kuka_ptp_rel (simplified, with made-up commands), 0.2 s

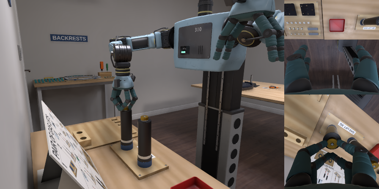R joints 82 30 -94 103 81 -83 -48, 434 -65 197, 0 0 -100, -53 85 0, 19, tips 17 -16 129, 19 19 130, -19 1 128, -19 -8 128. L joints -38 86 67 126 106 -115 127, 321 372 412, 0 0 -100, 0 -100 0, 112, tips 19 66 131, 19 -66 131, -19 -66 131, -19 66 131. Torso joints 776. Base. Camera 758 632 416, -50 -84 -21, -86 51 0

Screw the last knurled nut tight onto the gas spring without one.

R: PTP_REL {A1 0.65, A2 0.11, A3 -0.61, A4 0.14, A5 0.45, A6 0.40, A7 2.29}
R: GRIP(3.7)
L: PTP_REL {A1 0.06, A2 0.04, A3 0.06, A4 -0.03, A5 0.09, A6 -0.08, A7 0.04}
